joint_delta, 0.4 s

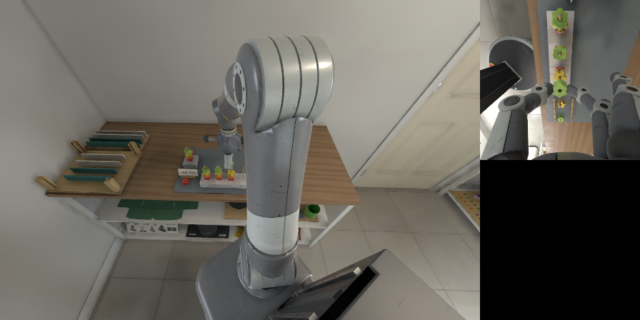R joints 27 11 10 121 -17 57 6, 469 -136 174, 0 0 -100, 79 -61 0, 21, tips 0 -23 175, 30 100 175, 0 21 178, -30 95 176. Torso joints 703. Base. Head -33 49. Camera 5 114 789, 55 -36 -75, -55 -84 0

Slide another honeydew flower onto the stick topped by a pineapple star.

R496532496517510441524485t500507497i500500500m500489496r500500500 B500500500 E500500
